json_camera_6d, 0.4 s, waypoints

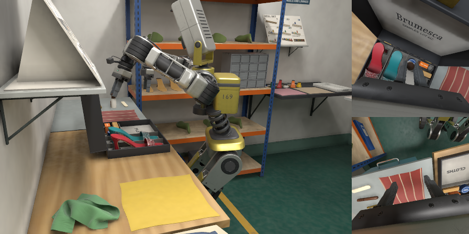R -173 -168 1695, -12 96 26, 30 29 -91, 70. L -287 -108 1330, -38 92 5, -51 -26 82, 18. Base. Camera 531, 2 -95 -30
{"right": {"position": [-0.173, -0.168, 1.695], "rotation": [0.947, 0.028, 0.321, 0.299, 0.287, -0.910], "gripper": 0.070}, "left": {"position": [-0.287, -0.108, 1.330], "rotation": [-0.770, -0.288, -0.570, -0.510, -0.260, 0.820], "gripper": 0.018}, "base": [0.000, 0.000, 0.000]}

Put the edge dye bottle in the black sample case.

{"right": {"position": [-0.174, -0.168, 1.695], "rotation": [0.947, 0.029, 0.321, 0.300, 0.286, -0.910], "gripper": 0.070}, "left": {"position": [-0.315, -0.136, 1.422], "rotation": [-0.789, -0.304, -0.533, -0.462, -0.278, 0.842], "gripper": 0.013}, "base": [0.000, 0.000, 0.000]}
